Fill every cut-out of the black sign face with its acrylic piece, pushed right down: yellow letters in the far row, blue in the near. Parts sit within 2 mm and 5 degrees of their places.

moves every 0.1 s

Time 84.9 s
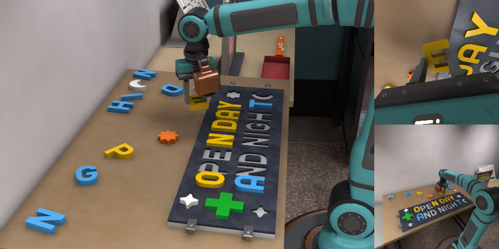C528 R506665585500600501595500531043

R521499415499450500500
R520499415499450500500
R521501415499450499500
R520504417499451499500
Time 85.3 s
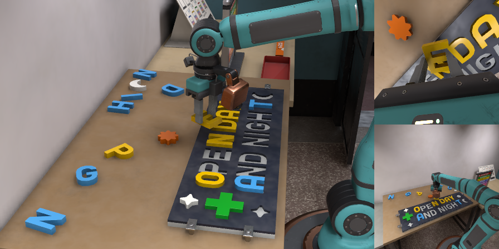C528 R513665558500600501564499577043

R519509423499455499500
R517513431498460500500
R514514447498469500500
R510512463499478500500
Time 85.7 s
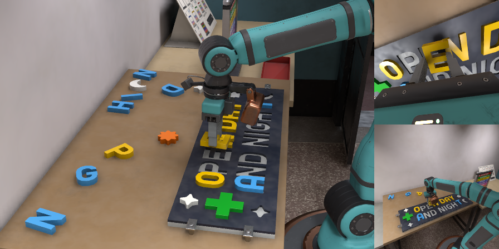C528 R518670537500600501526499597043

R505507479499488500500
hold
hold
hold
R501499500
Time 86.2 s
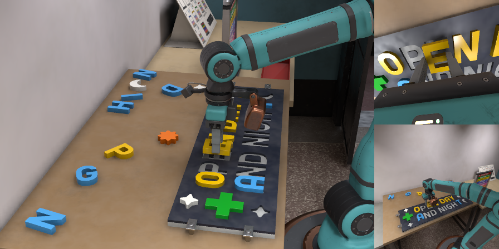C528 R519671533500600500519500598043

hold
hold
hold
R501500501
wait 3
R501504500
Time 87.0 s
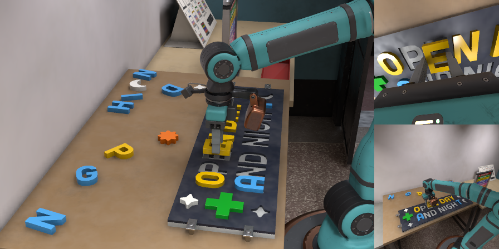C528 R519672533500600500519500598043

R501509500
R500511500
R500508500
R501504500
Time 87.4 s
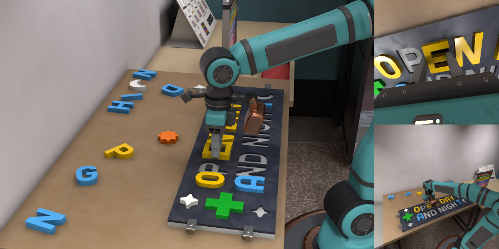C528 R519675533500600500519500598043

R503501500
R503500501
R502500502
R500500502
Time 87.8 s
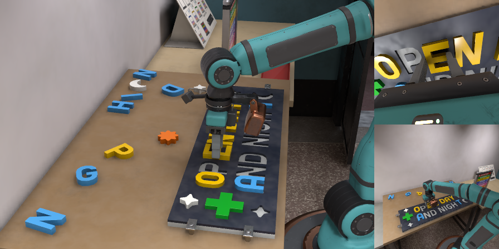C528 R519675533499600500519500598043

R499500501
R500502500
R501504500
R502504499
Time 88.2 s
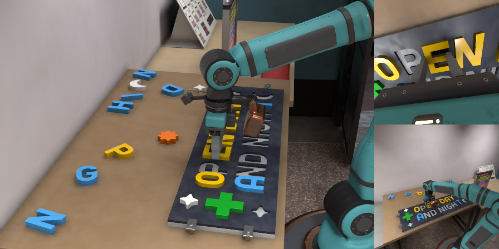C528 R519676533500600500519500598043

hold
hold
R501502500500500500510
R501502500500500500509
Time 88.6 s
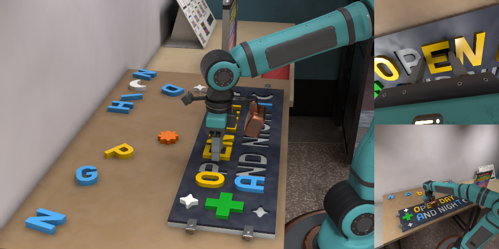C528 R519677533500600500519500598053

hold
hold
R501497500
R501490500
R500483501
